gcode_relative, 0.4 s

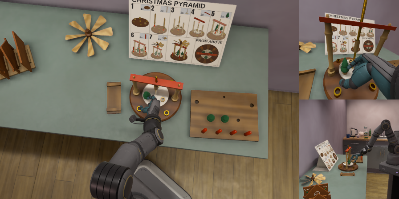R 304 -348 94, 62 -1 -78, 2 -100 3, 22, tips 13 15 104, 13 64 105, 5 36 62. Base. Camera 92 -139 1192, 18 -20 -96, -76 -65 -1

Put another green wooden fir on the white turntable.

G91 G1 X1.8 Y0.1 Z0.1 A0.0 B0.0 C0.0 S21.8
